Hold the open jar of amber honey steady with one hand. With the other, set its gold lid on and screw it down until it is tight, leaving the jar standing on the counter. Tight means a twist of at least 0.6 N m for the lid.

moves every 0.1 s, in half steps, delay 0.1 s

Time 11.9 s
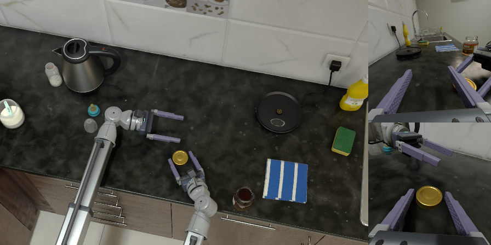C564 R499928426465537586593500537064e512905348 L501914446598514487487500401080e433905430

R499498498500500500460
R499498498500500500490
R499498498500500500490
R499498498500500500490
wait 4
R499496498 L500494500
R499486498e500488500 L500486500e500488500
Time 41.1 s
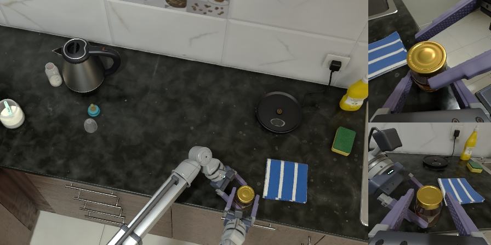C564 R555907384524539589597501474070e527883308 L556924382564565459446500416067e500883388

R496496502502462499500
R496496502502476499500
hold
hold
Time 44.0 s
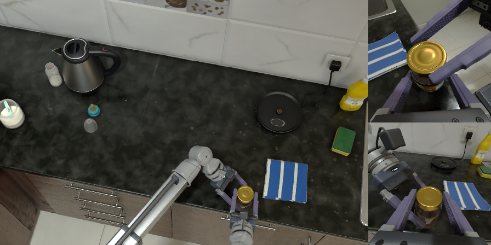C564 R555907385516538591599500483058e529883308 L556924382564565459446500416067e500883388

hold
hold
R500498500500500500500
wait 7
R500498500500500500522 L500498500500500500513
hold
hold
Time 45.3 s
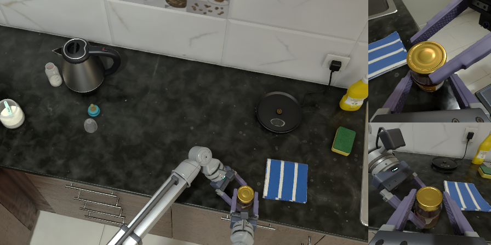C564 R555907385516538591599500483058e530883308 L556924382564565459446500416067e500883388

hold
hold
hold
R497494499502500499500 L494496501
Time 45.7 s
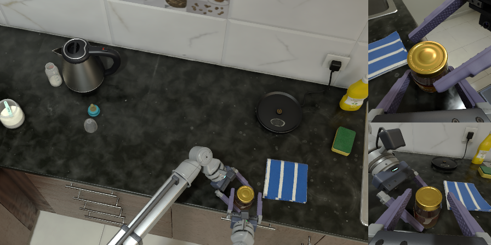C564 R555907385516538591599500483080e530883308 L556924382564565459446500416080e500883388

R496484496506500499500 L482492509498500496500
R495472489513500498500 L469486518495500494500
R494460483518498495500 L452478529494500492500
R493452477521496496500 L440474537492500488500
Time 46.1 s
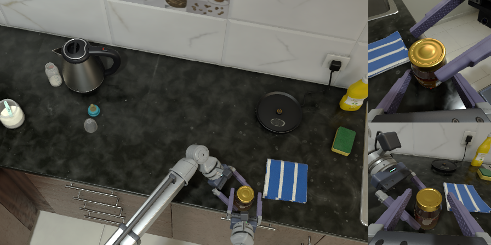C564 R554905384516535593599500483080e529883307 L553923384565563458446500416080e497883390

R492452471521492496500 L432472543494500488500
R490458462519490497500 L431472542492500488500
R490464454517488498500 L431472542492500488500
R488470450513486498500 L437472539492500488500
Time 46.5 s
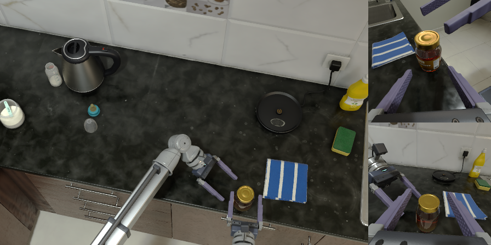C564 R553896379512521597599500488080e529883299 L540918392570556455446500416080e483883399

R491478455508488498500 L447476533495500489500
R493486468504490500500 L463484523496500493500
R495492482 L479490513
hold
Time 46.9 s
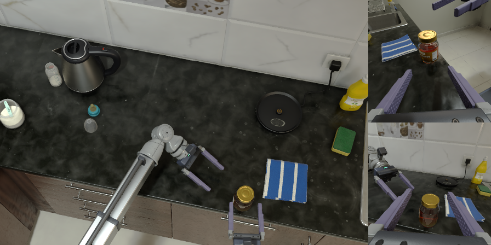C564 R552892369503515599600500497080e531883290 L529914399574549453446500416080e471883406

R497498499500500500500
L499498498
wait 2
R500498500
R502498499 L502498499
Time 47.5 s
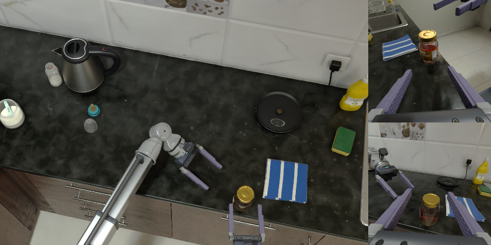C564 R551892369503515599600500497080e531883290 L529913399574548453446500416080e471883406

hold
hold
hold
hold
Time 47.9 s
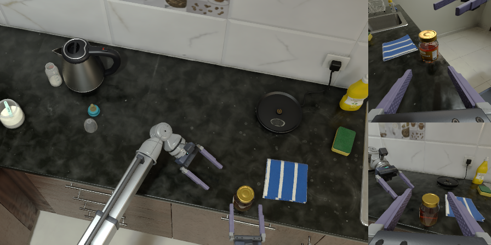C564 R552892369503515599600500497080e532883290 L529913399574549453446500416080e471883406

hold
hold
hold
hold
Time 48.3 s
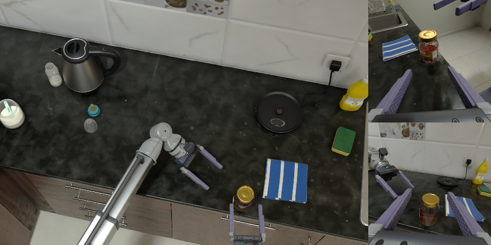C564 R552892369503515599600500497080e532883290 L529913399574549453446500416080e471883406

hold
hold
hold
hold
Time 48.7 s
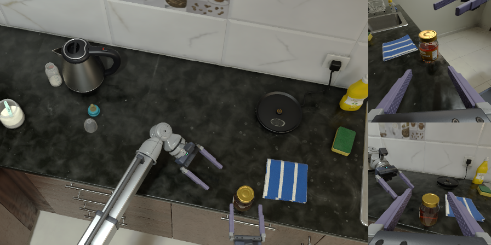C564 R552892369503515599600500497080e532883290 L529913399574549453446500416080e471883406

done
